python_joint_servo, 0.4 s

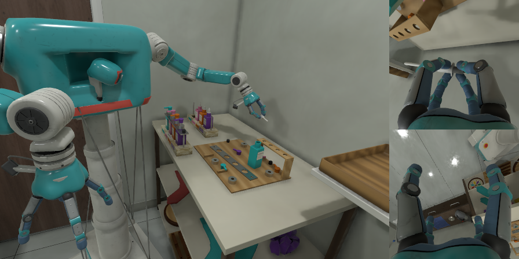R joints 68 46 -69 92 -100 86 148, 485 -202 214, 0 0 -100, 0 100 0, 126, tips 0 -73 123, 72 0 123, 0 72 123, -72 0 123. L joints -28 60 27 97 60 -51 -12, 331 703 198, 60 23 -77, -80 6 -60, 16, tips 0 15 122, 17 0 122, 0 -14 123, -13 0 122. Torso joints 581. Base. Camera 867 -232 542, -68 62 -40, 66 75 4
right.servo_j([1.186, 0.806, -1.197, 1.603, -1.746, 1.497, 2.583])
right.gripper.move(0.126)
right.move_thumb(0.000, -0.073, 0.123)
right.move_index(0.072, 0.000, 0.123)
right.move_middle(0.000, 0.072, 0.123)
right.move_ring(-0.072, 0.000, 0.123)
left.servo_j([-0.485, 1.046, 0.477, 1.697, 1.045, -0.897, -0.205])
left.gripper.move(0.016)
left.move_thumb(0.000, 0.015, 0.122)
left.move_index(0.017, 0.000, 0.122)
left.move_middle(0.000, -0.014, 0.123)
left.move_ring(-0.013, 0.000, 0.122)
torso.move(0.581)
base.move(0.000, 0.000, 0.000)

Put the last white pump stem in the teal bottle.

left.servo_j([-0.417, 0.898, 0.327, 1.887, 0.354, -0.761, -0.157])
left.gripper.move(0.002)
left.move_thumb(0.000, 0.007, 0.118)
left.move_index(0.004, 0.002, 0.116)
left.move_middle(-0.001, -0.001, 0.117)
left.move_ring(-0.001, 0.002, 0.116)
